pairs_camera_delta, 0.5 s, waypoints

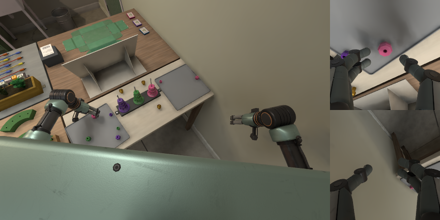R 374 57 688, 3 14 99, -100 -9 5, 48, tips 0 -33 146, 12 32 146, -12 32 147. L -442 20 829, 2 33 95, -99 -11 6, 54, tips 0 37 146, 12 -35 147, -12 -35 147. Base. Camera 815, 0 -44 -90

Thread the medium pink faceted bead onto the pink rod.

R: position x=+0 y=+0 z=+0 rotation rx=+0.0 ry=-0.1 rz=+0.0 grip=+1 thumb thumb_x=+0 thumb_y=+0 thumb_z=+0 index index_x=+0 index_y=+0 index_z=+0 middle middle_x=+0 middle_y=+0 middle_z=+0 | L: position x=+0 y=+11 z=+20 grip=-11 thumb thumb_x=+0 thumb_y=-6 thumb_z=+0 index index_x=+0 index_y=+5 index_z=+0 middle middle_x=+0 middle_y=+5 middle_z=+0 | base forward=+0 left=+0 turn_left=+0.0
